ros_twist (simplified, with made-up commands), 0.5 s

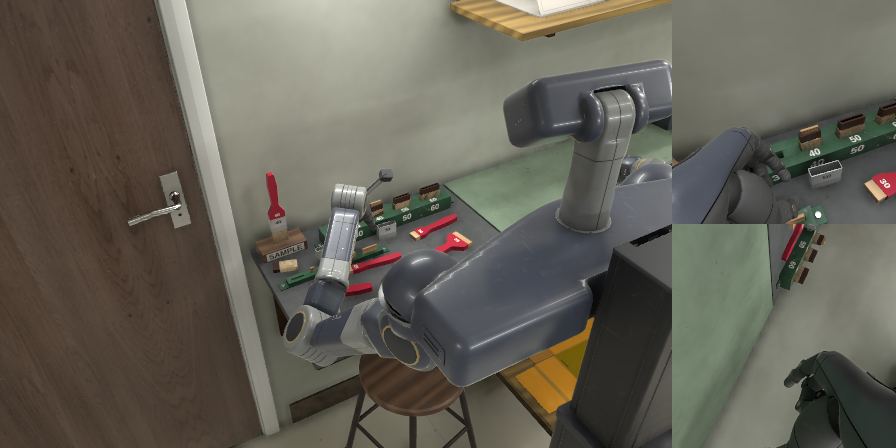R 487 -571 138, 78 -52 -35, 55 84 -1, 49, tips 15 3 124, 15 90 126, 6 44 74, -10 41 66, -21 39 60. L 632 19 90, 3 -45 -89, -100 -3 -2, 7, tips 15 -31 124, 15 -63 125, 7 -43 74, -10 -40 66, -21 -39 59. Base. Camera -401 527 959, 74 -30 -60, -42 -90 -7

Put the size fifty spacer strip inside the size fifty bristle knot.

right_twist: {linear: {x: 0.000, y: -0.001, z: -0.001}, angular: {x: 0.00, y: 0.00, z: 0.00}}
right_gripper: {position: 0.049}
right_thumb: {thumb_x: 0.000, thumb_y: 0.000, thumb_z: 0.000}
right_index: {index_x: 0.000, index_y: 0.000, index_z: 0.000}
right_middle: {middle_x: 0.000, middle_y: 0.000, middle_z: 0.000}
right_ring: {ring_x: 0.000, ring_y: 0.000, ring_z: 0.000}
right_little: {little_x: 0.000, little_y: 0.000, little_z: 0.000}
left_twist: {linear: {x: -0.027, y: 0.019, z: -0.065}, angular: {x: -0.09, y: 0.01, z: -0.04}}
left_gripper: {position: 0.007}
left_thumb: {thumb_x: 0.000, thumb_y: 0.000, thumb_z: 0.000}
left_index: {index_x: 0.000, index_y: 0.000, index_z: 0.000}
left_middle: {middle_x: 0.000, middle_y: 0.000, middle_z: 0.000}
left_ring: {ring_x: 0.000, ring_y: 0.000, ring_z: 0.000}
left_little: {little_x: 0.000, little_y: 0.000, little_z: 0.000}
cmd_vel: {linear: {x: 0.000, y: 0.000}, angular: {z: 0.000}}
